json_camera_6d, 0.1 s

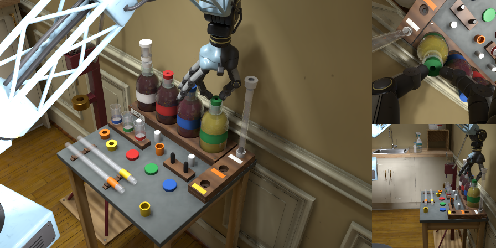R 93 -95 1208, -1 77 64, -100 -6 5, 18, tips 0 -22 175, 30 109 169, 0 20 177, -30 109 169. Camera 935, 1 -77 -63
{"arm": {"position": [0.093, -0.095, 1.208], "rotation": [-0.072, 0.637, -0.767, -0.997, -0.057, 0.046], "gripper": 0.018, "thumb": [0.000, -0.022, 0.175], "index": [0.030, 0.109, 0.169], "middle": [0.000, 0.020, 0.177], "ring": [-0.030, 0.109, 0.169]}}

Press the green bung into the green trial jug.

{"arm": {"position": [0.093, -0.094, 1.208], "rotation": [-0.072, 0.636, -0.768, -0.997, -0.058, 0.046], "gripper": 0.058, "thumb": [0.000, -0.042, 0.176], "index": [0.030, 0.122, 0.159], "middle": [0.000, 0.038, 0.178], "ring": [-0.030, 0.124, 0.157]}}
